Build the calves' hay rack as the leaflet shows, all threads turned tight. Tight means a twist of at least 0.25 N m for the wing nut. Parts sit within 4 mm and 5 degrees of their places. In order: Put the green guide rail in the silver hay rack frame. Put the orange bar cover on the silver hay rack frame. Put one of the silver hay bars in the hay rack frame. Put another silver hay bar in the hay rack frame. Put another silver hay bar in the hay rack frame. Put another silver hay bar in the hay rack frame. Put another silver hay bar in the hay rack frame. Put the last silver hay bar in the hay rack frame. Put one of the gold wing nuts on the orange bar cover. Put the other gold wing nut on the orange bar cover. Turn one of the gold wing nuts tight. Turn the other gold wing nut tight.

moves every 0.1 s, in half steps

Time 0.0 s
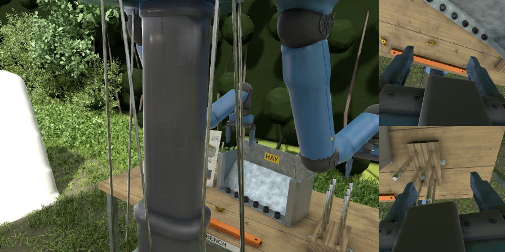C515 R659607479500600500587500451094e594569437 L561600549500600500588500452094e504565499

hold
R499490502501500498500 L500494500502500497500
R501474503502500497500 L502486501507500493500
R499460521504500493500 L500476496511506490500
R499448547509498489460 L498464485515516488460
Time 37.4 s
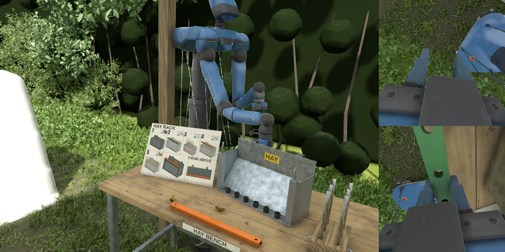C515 R609646616500600500438500422030e561585680 L626615712507597477408515537043e602598791

R510364488498500499500
R514364481493500496500
R518366476488500490500
R523378472482500487500
R526394467479500484500
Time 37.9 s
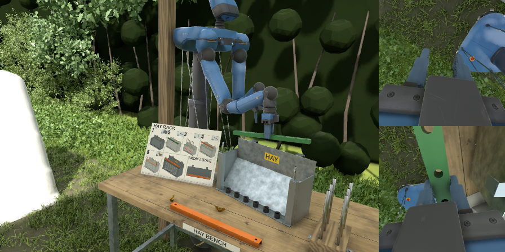C515 R613608610507599491437497422030e565580674 L627615712507597477408515537043e602598791

R523422472484500488500
R516452479490500494500
R507476488495500497500
hold
hold
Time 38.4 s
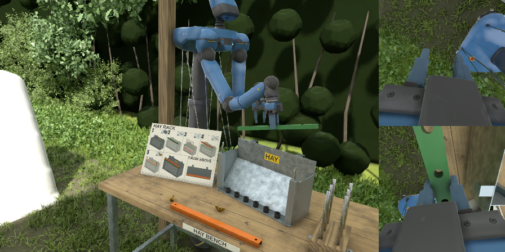C515 R617596605513598483437495422030e567577671 L627615712507597477408515537043e602599791

hold
hold
hold
R501496503
hold
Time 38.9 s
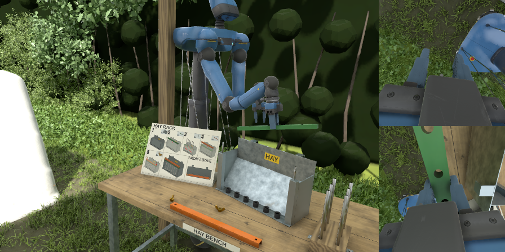C515 R617596605513598483437495422030e567577671 L627615712507597477408515537043e602598791

hold
hold
R499490502 L499494502
R499478502e500484500 L499482502e500484500
R499464502e500466500 L500466500e500466500
R499450502e501456498 L500454500e501456498
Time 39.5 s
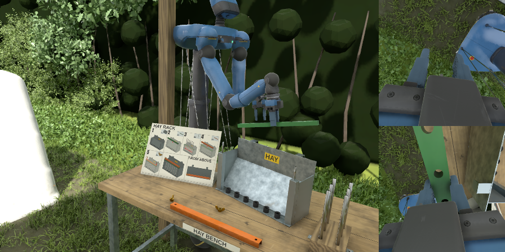C515 R617591605513598483437495422030e567574671 L627610712507597477408515537043e603595791

R499444502e502454497 L499448502e500458496
R499448502e502456497 L498452503e501458498
R499454502e500458500 L499458502e500460500
R499456502e500460500 L499460502e500460500
R499462502e499462502 L499466502e500460504
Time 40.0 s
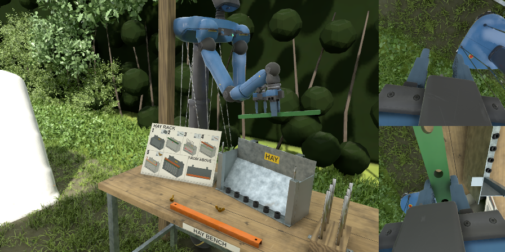C515 R617578605513598483437495422030e567562671 L627597712507597477408515537043e603583790

R499478502e497472505 L499480502e497468508
hold
hold
hold
hold
